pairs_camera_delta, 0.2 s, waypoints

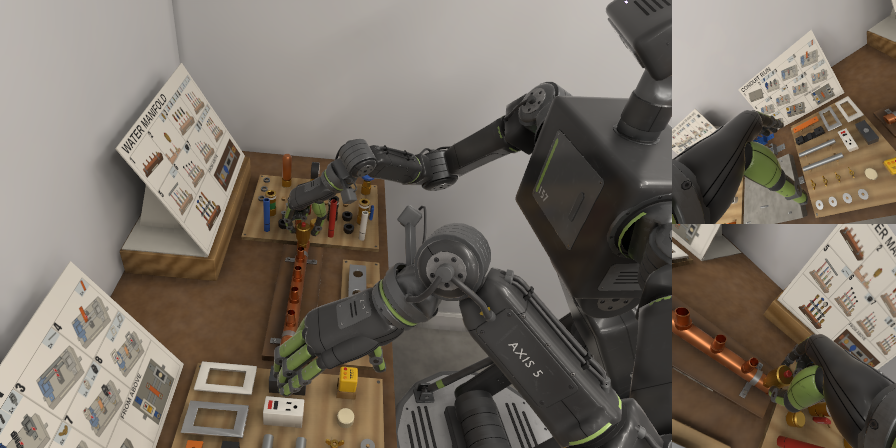R -75 13 1143, -9 76 64, -100 -7 -6, 20, tips 18 24 124, 15 72 125, 6 45 70, -10 42 62, -22 41 56. L -4 175 608, -8 77 64, 99 1 11, 96, tips 15 12 123, 21 -106 124, 4 -106 125, -13 -107 122, -28 -104 102. Base. Camera 1635, 8 -77 -64

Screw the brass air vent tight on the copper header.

R: position x=+0 y=+0 z=+0 rotation rx=+0.0 ry=+0.1 rz=+0.0 grip=-3 thumb thumb_x=-16 thumb_y=+4 thumb_z=+0 index index_x=+15 index_y=-3 index_z=+0 middle middle_x=+0 middle_y=+0 middle_z=+0 ring ring_x=+0 ring_y=+0 ring_z=+0 little little_x=+0 little_y=+0 little_z=+0 | L: position x=+0 y=+0 z=+0 rotation rx=-0.1 ry=+0.0 rz=+0.0 | base forward=+0 left=+0 turn_left=+0.0
